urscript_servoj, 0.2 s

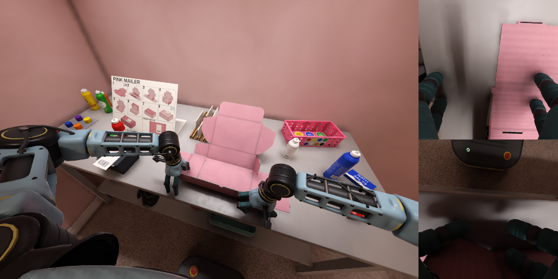R joints 74 41 -97 118 76 -72 -18, 356 -71 11, -6 16 -99, -11 98 16, 36, tips 18 -26 111, 19 26 111, -19 26 111, -19 -26 110. L joints 83 64 -104 119 -104 74 57, 392 245 16, 0 1 -100, 100 0 0, 109, tips 19 63 131, 19 -62 131, -19 -62 131, -19 63 131. Torso joints 669. Base. Head 17 45. Camera 131 25 572, 68 21 -71, 29 -96 0
servoj([1.2894, 0.7143, -1.7017, 2.0559, 1.3190, -1.2538, -0.3196]) # right
rq_move(172) # right
set_thumb([0.018, -0.026, 0.111]) # right
set_index([0.019, 0.026, 0.111]) # right
set_middle([-0.019, 0.026, 0.111]) # right
set_ring([-0.019, -0.026, 0.110]) # right
servoj([1.4401, 1.1250, -1.8235, 2.0826, -1.8134, 1.2857, 1.0034]) # left
rq_move(7) # left
set_thumb([0.019, 0.063, 0.131]) # left
set_index([0.019, -0.062, 0.131]) # left
set_middle([-0.019, -0.062, 0.131]) # left
set_ring([-0.019, 0.063, 0.131]) # left
set_torso([0.669])
set_base([0.000, 0.000, 0.0000])
set_head([0.2985, 0.7816])

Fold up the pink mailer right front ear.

servoj([1.2839, 0.8066, -1.6812, 2.0707, 1.3520, -1.2135, -0.3737]) # right
rq_move(173) # right
set_thumb([0.018, -0.027, 0.111]) # right
set_index([0.019, 0.027, 0.111]) # right
set_middle([-0.019, 0.027, 0.111]) # right
set_ring([-0.019, -0.027, 0.111]) # right
servoj([1.4405, 1.1248, -1.8232, 2.0823, -1.8118, 1.2865, 1.0027]) # left
set_thumb([0.019, 0.062, 0.131]) # left
set_middle([-0.019, -0.063, 0.131]) # left
set_base([0.000, 0.000, 0.0001])
set_head([0.2960, 0.7816])
